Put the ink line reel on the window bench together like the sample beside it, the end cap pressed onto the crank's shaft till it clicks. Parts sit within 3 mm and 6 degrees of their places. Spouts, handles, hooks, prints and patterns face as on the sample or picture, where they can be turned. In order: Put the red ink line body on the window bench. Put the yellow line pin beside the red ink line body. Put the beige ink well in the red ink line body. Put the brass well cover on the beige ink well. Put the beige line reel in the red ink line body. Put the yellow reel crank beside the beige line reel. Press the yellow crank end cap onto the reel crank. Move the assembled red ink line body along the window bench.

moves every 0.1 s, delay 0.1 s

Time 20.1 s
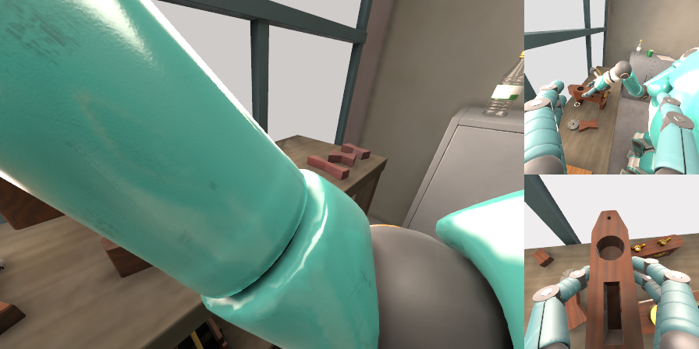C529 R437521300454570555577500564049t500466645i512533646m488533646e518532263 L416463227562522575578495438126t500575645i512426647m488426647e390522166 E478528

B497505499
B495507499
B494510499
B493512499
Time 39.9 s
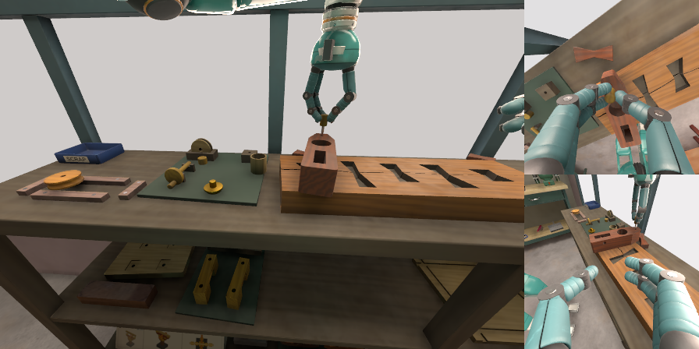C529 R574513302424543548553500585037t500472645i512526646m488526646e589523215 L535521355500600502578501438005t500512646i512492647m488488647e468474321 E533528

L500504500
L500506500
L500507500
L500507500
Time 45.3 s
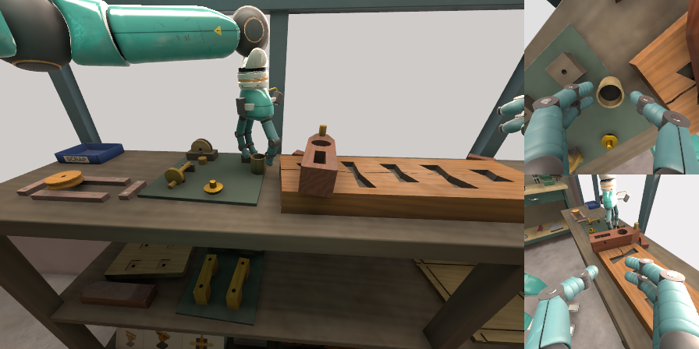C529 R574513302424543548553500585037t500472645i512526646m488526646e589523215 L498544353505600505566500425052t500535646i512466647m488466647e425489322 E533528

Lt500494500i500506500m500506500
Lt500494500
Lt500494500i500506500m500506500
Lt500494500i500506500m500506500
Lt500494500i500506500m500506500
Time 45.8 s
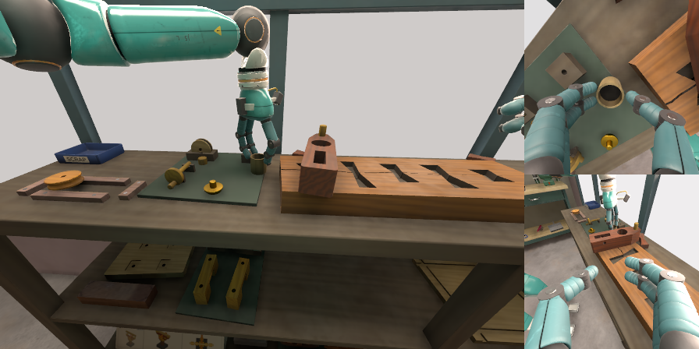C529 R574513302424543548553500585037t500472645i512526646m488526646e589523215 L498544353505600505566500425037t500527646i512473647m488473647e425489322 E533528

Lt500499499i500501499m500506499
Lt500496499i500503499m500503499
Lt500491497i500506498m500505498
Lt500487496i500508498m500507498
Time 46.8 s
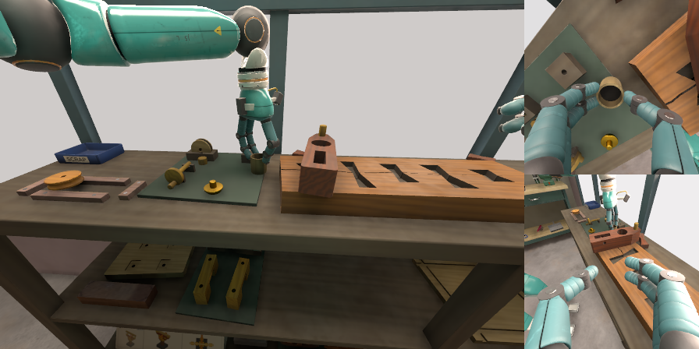C529 R574513302424543548553500585037t500472645i512526646m488526646e589523215 L498544353505600505566500425032t500525645i512475647m488475647e425489322 E533528

L500483500
L500474500
L501469500
L500467500
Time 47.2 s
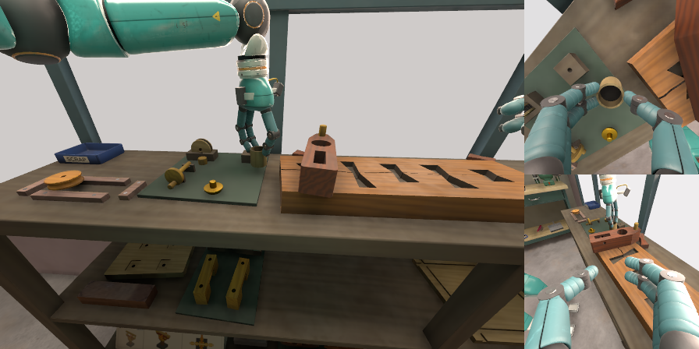C529 R574513302424543548553500585037t500472645i512526646m488526646e589523215 L498536353505600505566500425032t500525645i512475647m488475647e425484323 E533528

L500467500
L502467500
L505468498
L514474495499498500500
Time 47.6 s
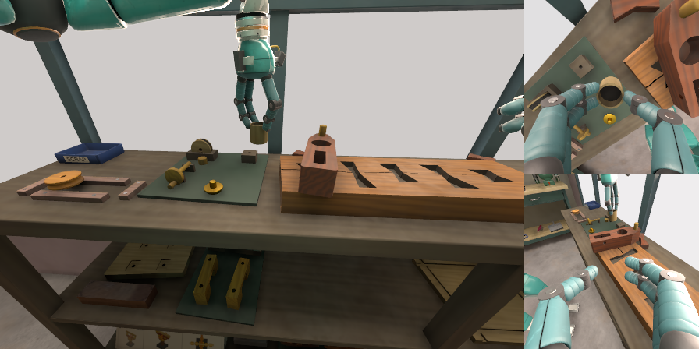C529 R574513302424543548553500585037t500472645i512526646m488526646e589523215 L498521353505600505566500425032t500525645i512475647m488475647e427477324 E533528

L526481491499496500500
L538488487500494500500e533489504
L546492485500492500500
L549495484500492500500
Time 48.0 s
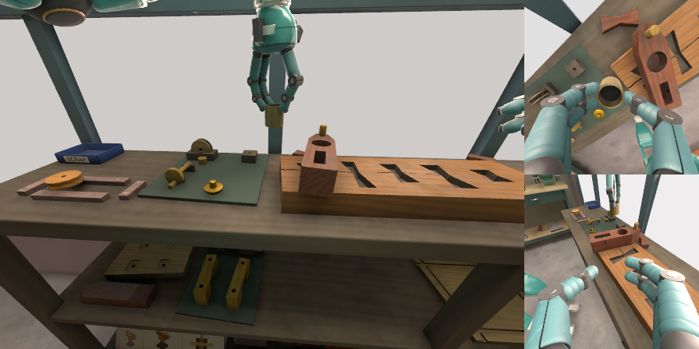C529 R574513302424543548553500585037t500472645i512526646m488526646e589523215 L511514348505600505571500430032t500525645i512475647m488475647e440473326 E533528

L546499484500493500500
L536505488501494500500
L524512492501496500500
L512515496500498499500
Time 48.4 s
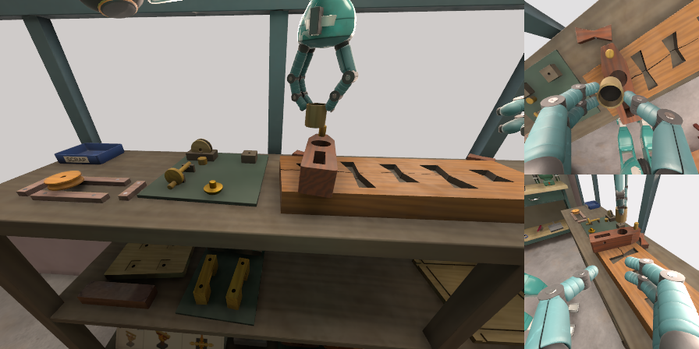C529 R574513302424543548553500585037t500472645i512526646m488526646e589523215 L529515342504600506578501437032t500525645i512475647m488475647e455474324 E533528

L503514499
L499510500
hold
hold
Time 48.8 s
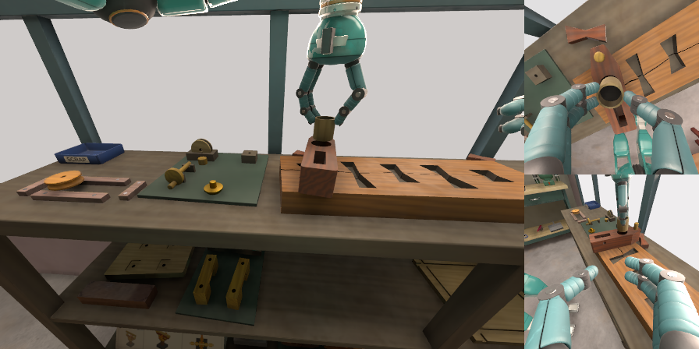C529 R574513302424543548553500585037t500472645i512526646m488526646e589523215 L531520342504600506578500438032t500525645i512475647m488475647e456476324 E533528

hold
L499502500500500501500
L499505500
L499505500
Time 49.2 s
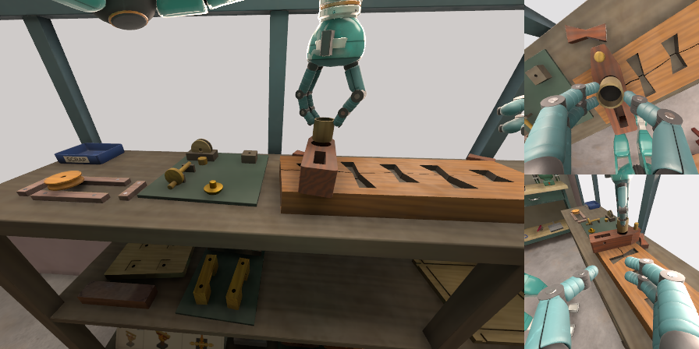C529 R574513302424543548553500585037t500472645i512526646m488526646e589523215 L530520342504600506578501438032t500525645i512475647m488475647e456476324 E533528

L500504500
L500503500
L500504500
L500506500
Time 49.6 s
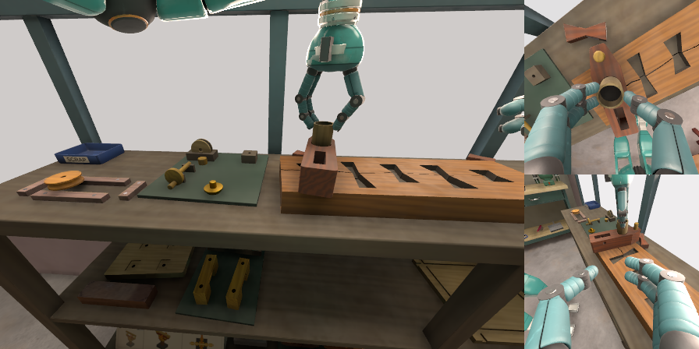C529 R574513302424543548553500585037t500472645i512526646m488526646e589523215 L530522342504600506578501438032t500525645i512475647m488475647e455477324 E533528

L500507500
L500509500
L500510500
L500509500
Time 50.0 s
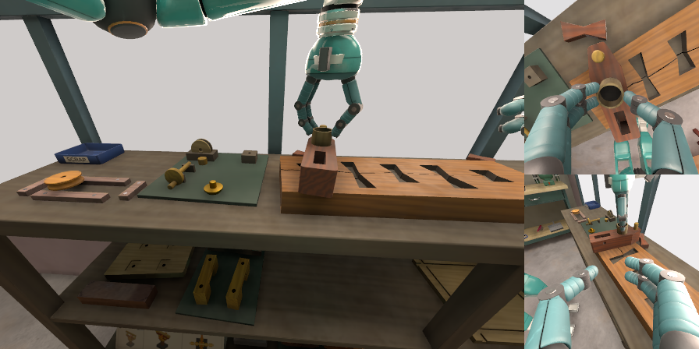C529 R574513302424543548553500585037t500472645i512526646m488526646e589523215 L530526342504600506578501438032t500525645i512475647m488475647e455479324 E533528

L500507500
L500506500
L500504500
hold
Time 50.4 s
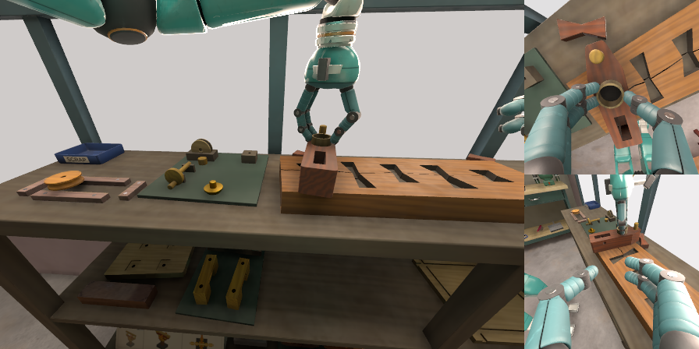C529 R574513302424543548553500585037t500472645i512526646m488526646e589523215 L530529342504600506578501438032t500525645i512475647m488475647e455481324 E533528

L500500500
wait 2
Lt500495499i500504499m500504499
Lt500501500i500501500m500501500
Lt500501500i500498500m500498500
Lt500502500i500497500m500497500
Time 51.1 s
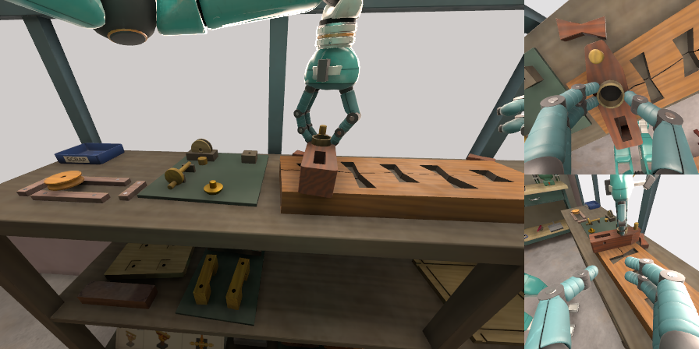C529 R574513302424543548553500585037t500472645i512526646m488526646e589523215 L530529342504600506578501438035t500527646i512475647m488475647e455481324 E533528

Lt500503500i500496500m500496500
Lt500504500i500496500m500496500
hold
hold
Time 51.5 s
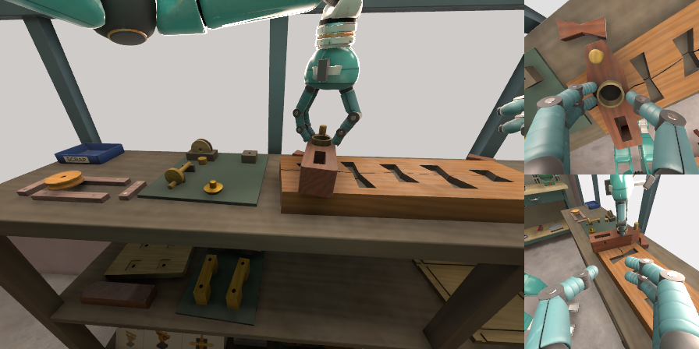C529 R574513302424543548553500585037t500472645i512526646m488526646e589523215 L530529342504600506578501438043t500530646i512470647m488470647e455481324 E533528

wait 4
L500493500
L498485500
L492479499500501501500
L483479497500502501500t500495500i500505500m500505500
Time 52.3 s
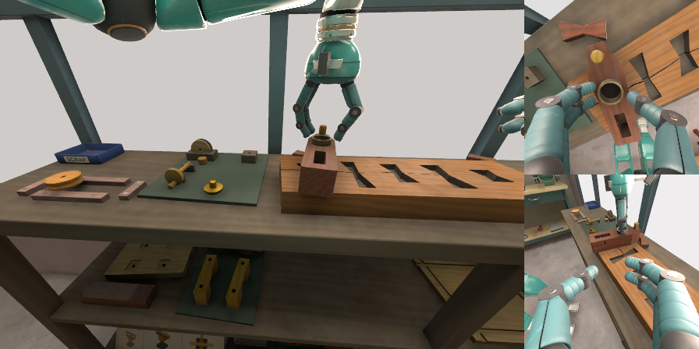C529 R574513302424543548553500585037t500472645i512526646m488526646e589523215 L529524342503600506578501438044t500531646i512470647m488470647e454478324 E533528

L473486495499503500500t500492500i500508500m500508500
L463495494499503501500t500496499i500504499m500504499
L455501493498504501500t500497500i500503500m500503500
L451503492498505501500t500495500i500505500m500505500
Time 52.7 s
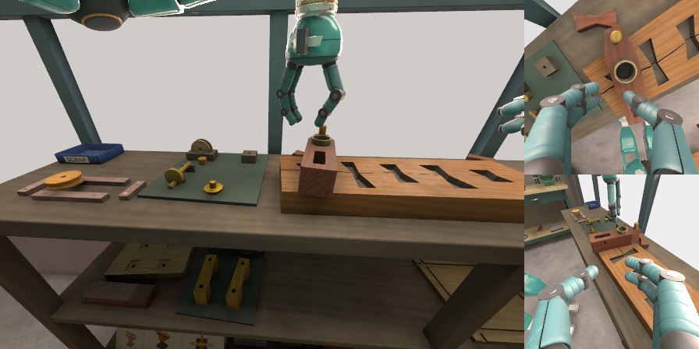C529 R574513302424543548553500585037t500472645i512526646m488526646e589523215 L516519339503600505575502434033t500525645i512475646m488475646e439477325 E533528

L449505491498505502500
L449505491498505502500t500499500i500501500m500501500
L448506491498505501500t500495499i500504499m500504499
L450508492498505501500t500499500i500501500m500501500
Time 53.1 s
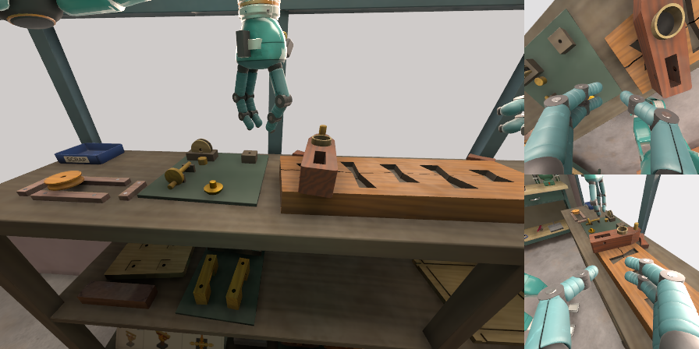C529 R574513302424543548553500585037t500472645i512526646m488526646e589523215 L494522336501600503570501429025t500521645i512479647m488479647e416475322 E533528

L456513493498504502500t500496499i500503499m500503499
L465519494499503502500t500501500i500501500m500501500
L478523496499502501500
L490525499
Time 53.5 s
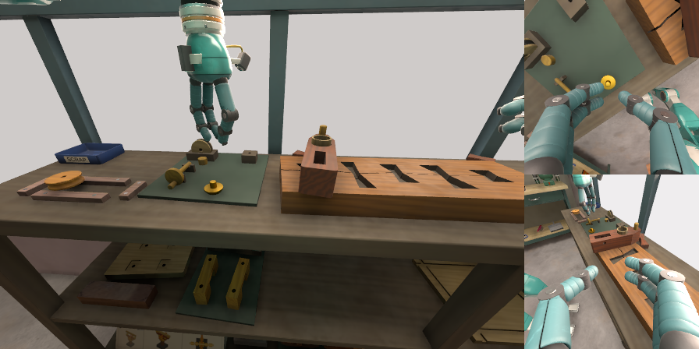C529 R574513302424543548553500585037t500472645i512526646m488526646e589523215 L476528333500600501566501425020t500519645i512481646m488481646e402474316 E533528

L497522500
L500517500
L500509500
L500503500
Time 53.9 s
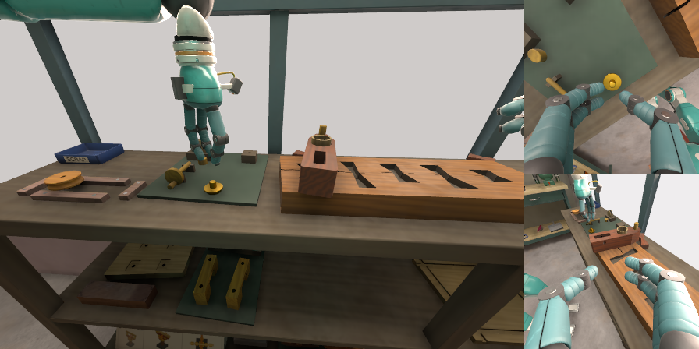C529 R574513302424543548553500585037t500472645i512526646m488526646e589523215 L474536332500600500566500425021t500520645i512482646m488482646e401476315 E533528

hold
hold
L500505498
L500510496
L500515496500501500500
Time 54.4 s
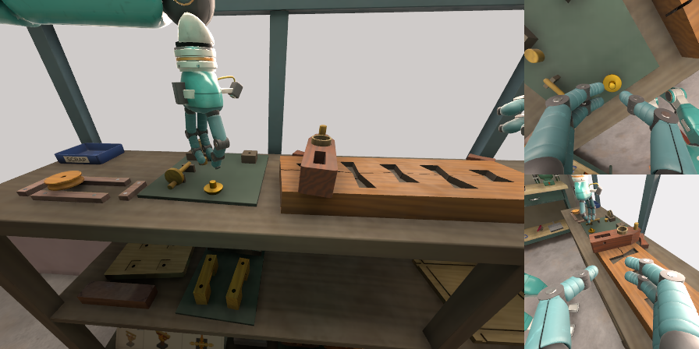C529 R574513302424543548553500585037t500472645i512526646m488526646e589523215 L474539332500600500566500425021t500520645i512482646m488482646e401478315 E533528

L500516498
L500516499
L500515499
L500513500
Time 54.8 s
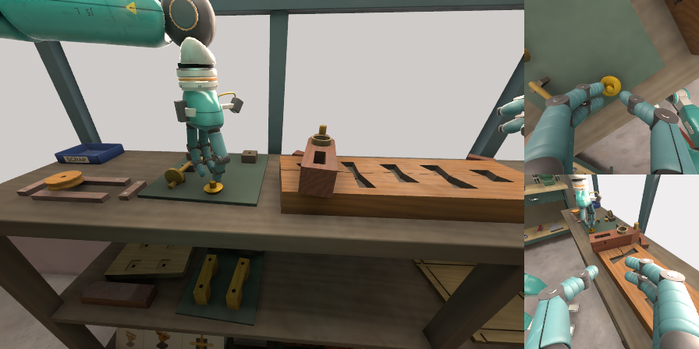C529 R574513302424543548553500585037t500472645i512526646m488526646e589523215 L474545331500600500565500424021t500520645i512482646m488482646e401481315 E533528

L500510500
L500505500
hold
L500500500
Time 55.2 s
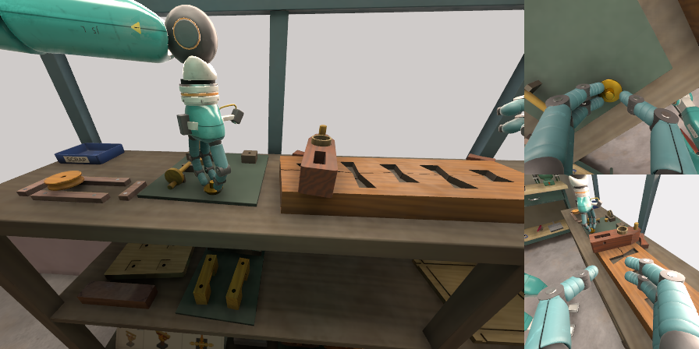C529 R574513302424543548553500585037t500472645i512526646m488526646e589523215 L474549331500600500565500424021t500520645i512482646m488482646e401482315 E533528

Lt500496500i500504500m500504500
hold
Lt500496500i500504500m500504500
Lt500496500i500504500m500504500
Lt500496500i500504500m500504500
Lt500496500i500504500m500504500
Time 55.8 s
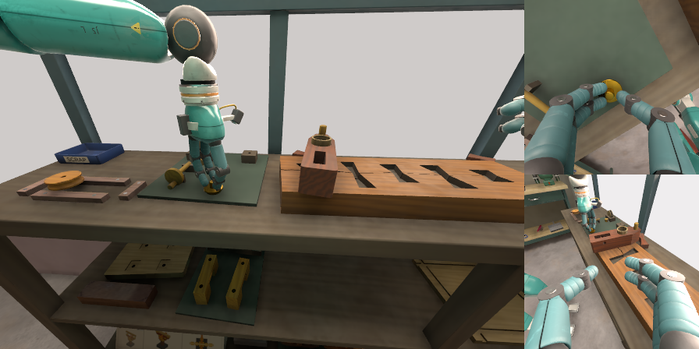C529 R574513302424543548553500585037t500472645i512526646m488526646e589523215 L474549331500600500565500424011t500514645i512487646m488487646e401482315 E533528

Lt500496500i500504500m500504500
Lt500496500i500505500m500504500
Lt500501500i500499500m500505500
Lt500499499i500501499m500501499
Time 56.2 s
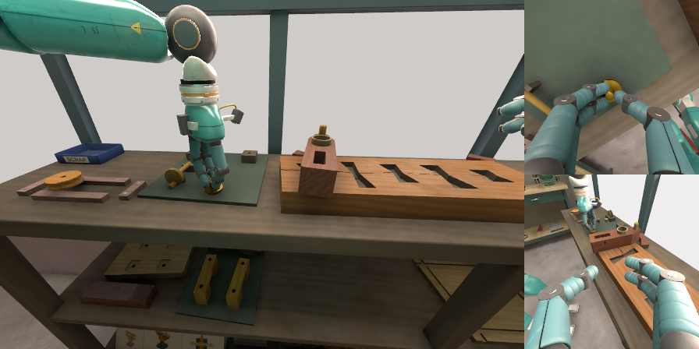C529 R574513302424543548553500585037t500472645i512526646m488526646e589523215 L474549331500600500565500424004t500511646i512490647m488490647e401482315 E533528

Lt500495498i500504498m500502498
Lt500495498i500503499m500501499
Lt500496499
Lt500497499
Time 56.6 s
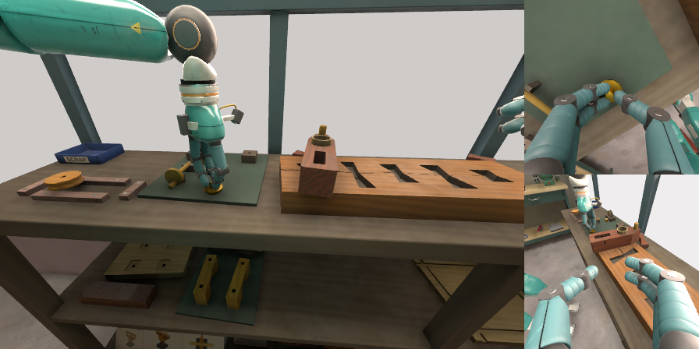C529 R574513302424543548553500585037t500472645i512526646m488526646e589523215 L474549331500600500565500424004t500511645i512490646m488490646e401482315 E533528

hold
hold
L500493500
L500484500
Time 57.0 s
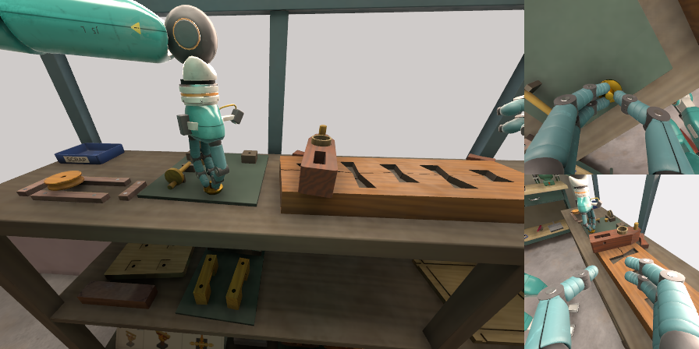C529 R574513302424543548553500585037t500472645i512526646m488526646e589523215 L474549331500600500565500424004t500511645i512490646m488490646e401482315 E533528

L500476500
L500471500
L500468500m500503499
L500468500
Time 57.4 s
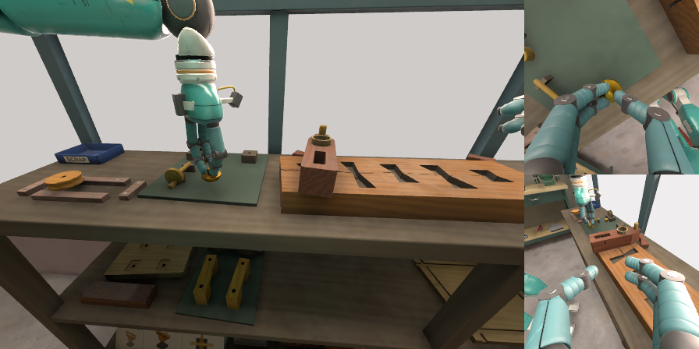C529 R574513302424543548553500585037t500472645i512526646m488526646e589523215 L474538331500600500565500424004t500511645i512490647m488490647e401476315 E533528

L501469500i500503499
L504469500t500496499
L511473502500499500500
L521479504500498500500
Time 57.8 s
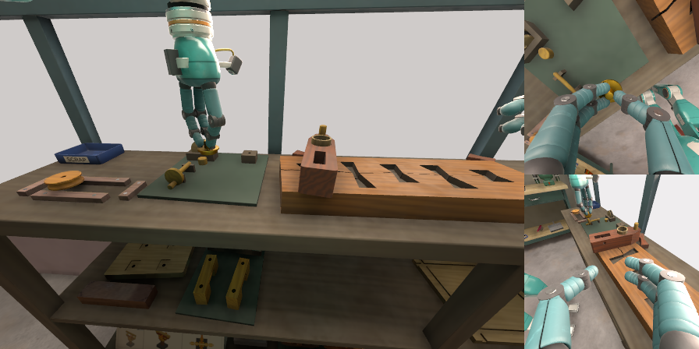C529 R574513302424543548553500585037t500472645i512526646m488526646e589523215 L476524331500600500565500424004t500511645i512490647m488490646e403472317 E533528

L533487507500496500500i500504499m500503499
L543493509500495500500
L549496509500496500500
L551496509500496500500e550497512
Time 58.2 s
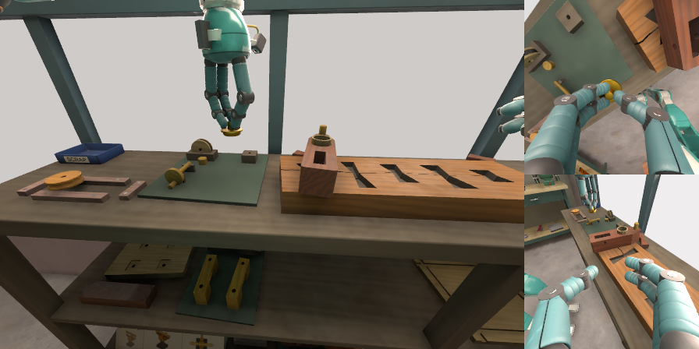C529 R574513302424543548553500585037t500472645i512526646m488526646e589523215 L488519334500600500569500428004t500511646i512490647m488490646e416474322 E533528

L551496510500495500500e550492509
L550495510500495499500
L550497509500495499500
L549498510500495500500
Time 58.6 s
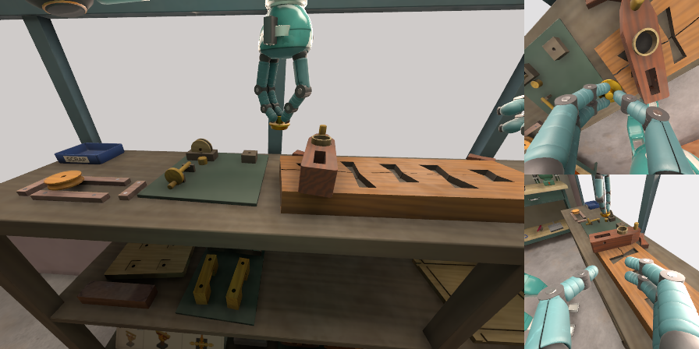C529 R574513302424543548553500585037t500472645i512526646m488526646e589523215 L514517338500600500574500433003t500511646i512490647m488490646e444473326 E533528

L542501508500496500500
L532505506501497499500
L519509504
L507512502
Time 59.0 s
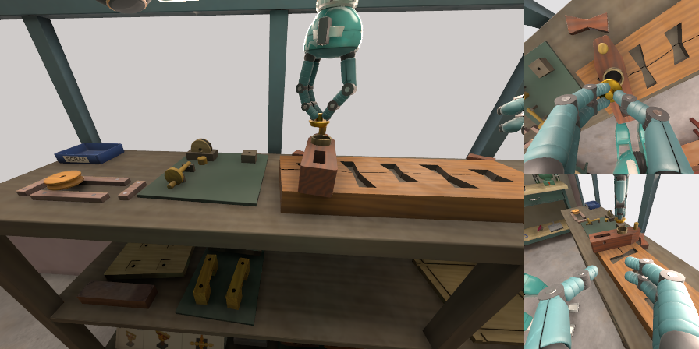C529 R574513302424543548553500585037t500472645i512526646m488526646e589523215 L530518341500600500578500438003t500511646i512490647m488490646e459473324 E533528

L501508500500500500500
hold
hold
L499502500502500498500
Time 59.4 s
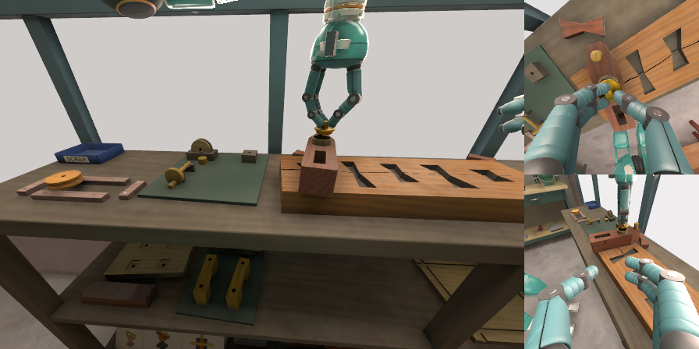C529 R574513302424543548553500585037t500472645i512526646m488526646e589523215 L531521341499600500578500438003t500511646i512490647m488490646e459474324 E533528

L498504500504500498500
L498505500
L499504500
L500503500500499499500
